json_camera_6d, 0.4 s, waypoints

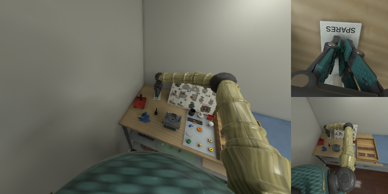R 129 -23 1062, 0 69 72, -92 -29 28, 9. Base. Head 3 46. Camera 1657, 0 -70 -72
{"arm": {"position": [0.129, -0.023, 1.062], "rotation": [-0.402, 0.663, -0.632, -0.916, -0.292, 0.276], "gripper": 0.009}, "base": [0.000, 0.000, 0.000], "head": [0.049, 0.802]}

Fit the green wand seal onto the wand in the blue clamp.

{"arm": {"position": [0.129, -0.032, 1.054], "rotation": [-0.402, 0.663, -0.632, -0.916, -0.292, 0.276], "gripper": 0.000}, "base": [0.000, 0.000, 0.000], "head": [0.049, 0.801]}
